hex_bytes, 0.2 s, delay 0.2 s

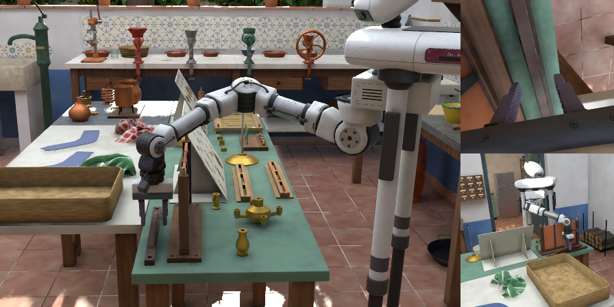R -212 643 1521, 0 100 1, -100 0 -7, 50. Base. Camera 690, 0 28 96, 100 -1 0

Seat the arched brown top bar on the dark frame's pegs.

7FF801818800800800E8D800800800
